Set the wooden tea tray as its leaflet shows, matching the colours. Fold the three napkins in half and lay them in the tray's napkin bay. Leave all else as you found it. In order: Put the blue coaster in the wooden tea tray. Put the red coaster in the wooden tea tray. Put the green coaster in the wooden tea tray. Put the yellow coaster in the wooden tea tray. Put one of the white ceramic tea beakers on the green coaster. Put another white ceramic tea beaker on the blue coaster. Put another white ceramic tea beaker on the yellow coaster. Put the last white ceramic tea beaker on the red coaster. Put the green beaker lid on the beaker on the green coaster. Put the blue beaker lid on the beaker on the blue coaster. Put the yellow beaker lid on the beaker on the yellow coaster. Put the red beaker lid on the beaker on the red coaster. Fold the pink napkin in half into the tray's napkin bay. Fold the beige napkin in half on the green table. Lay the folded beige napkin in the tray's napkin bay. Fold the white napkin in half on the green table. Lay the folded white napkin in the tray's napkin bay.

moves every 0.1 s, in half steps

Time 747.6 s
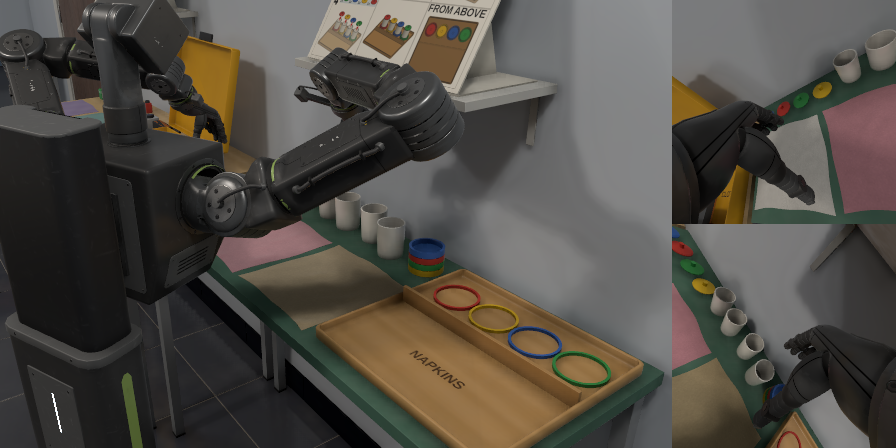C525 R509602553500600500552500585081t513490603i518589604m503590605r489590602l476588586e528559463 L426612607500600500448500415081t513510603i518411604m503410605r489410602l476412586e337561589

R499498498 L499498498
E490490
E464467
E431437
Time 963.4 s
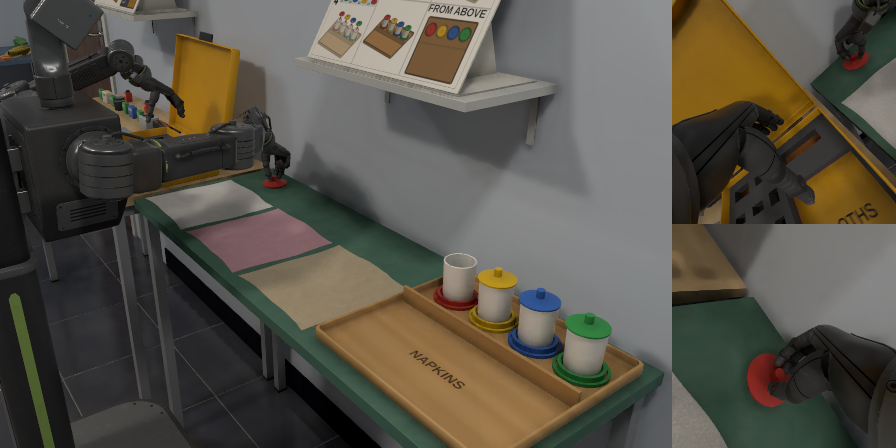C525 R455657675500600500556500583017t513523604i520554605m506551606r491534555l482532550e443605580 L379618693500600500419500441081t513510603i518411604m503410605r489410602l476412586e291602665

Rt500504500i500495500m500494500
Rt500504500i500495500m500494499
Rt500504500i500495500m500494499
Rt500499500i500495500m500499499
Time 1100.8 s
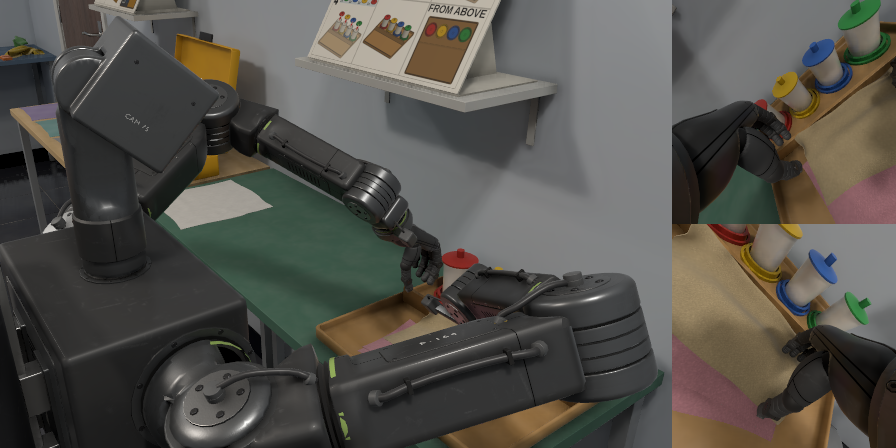C525 R558657446491599493577512562067t513501604i517578605m503582605r490583603l476583588e553581365 L534635486500600500419500441030t513482604i518440605m503439605r489440602l477438592e448569502

R495470498499498502500t500506500i500495500m500488500r500489500
R493466497t500504500i500496500m500495500r500496500l500493503
R495466498m500495500r500496500
R497462497501502498500t500506500m500501500r500494500l500492501
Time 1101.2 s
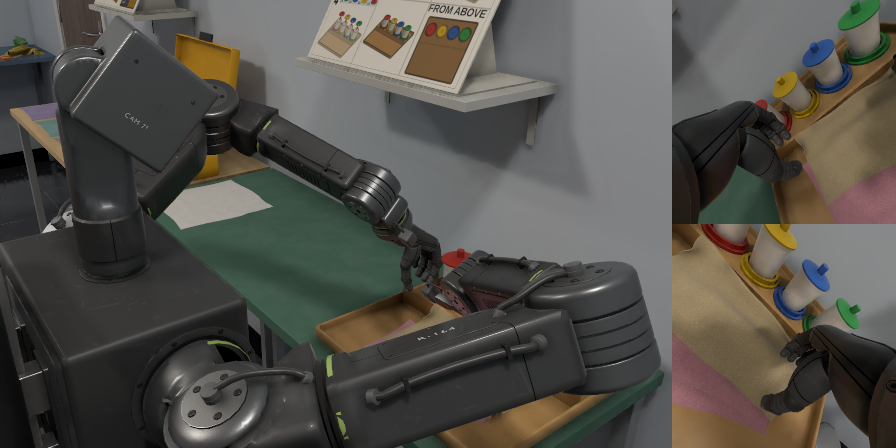C525 R557652445490599492577512563054t513506604i517573605m504574605r490575603l476575592e552578364 L534635486500600500419500441030t513482604i518440605m503439605r489440602l477438592e448569502

R499458497502502496500t500501500m500497500r500497500l500499500
R501450498505504494500m500498500l500501500
R501442498509506491500l500502500
R501438498509506489500e490470487
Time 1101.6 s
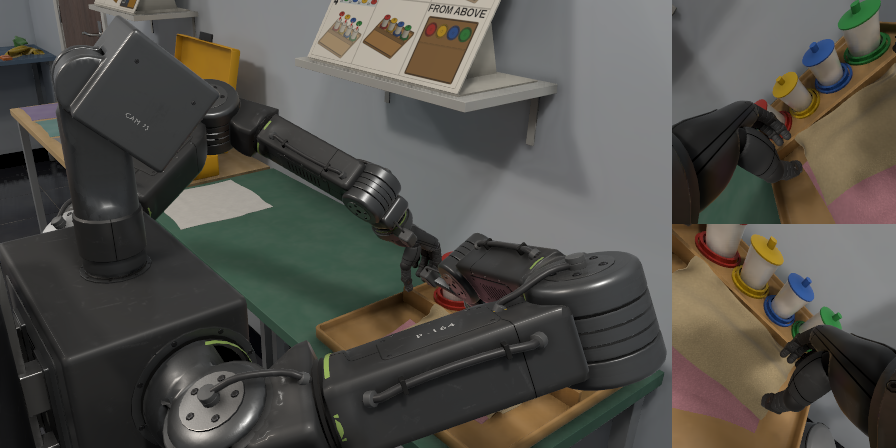C525 R557644445494600496579508561052t513507604i517572605m504572605r490573603l476574592e552574361 L534635486500600500419500441030t513482604i518440605m503439605r489440602l477438592e448569502

R503440499510506487500e490468489
R503450499508504488500
R503460499506504492500
hold
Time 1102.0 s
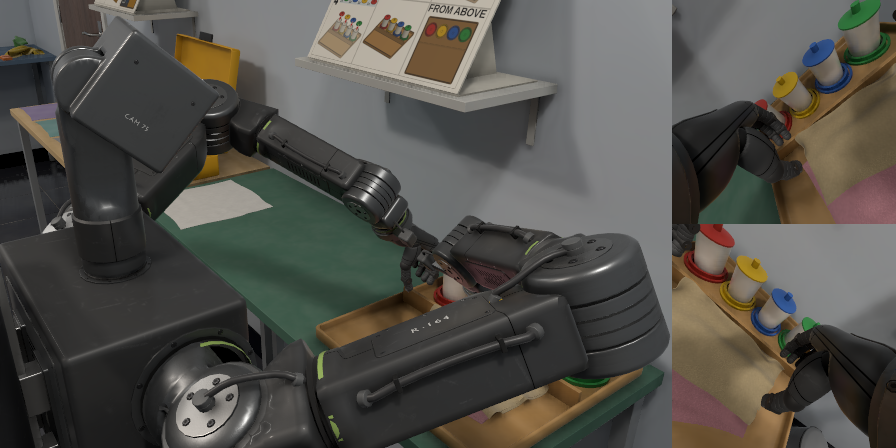C525 R558636446500600500581500559053t513507604i517572605m504572605r490573603l477574592e550570359 L534635486500600500419500441030t513482604i518440605m503439605r489440602l477438592e448569502

R498488499
hold
hold
hold
B500502500
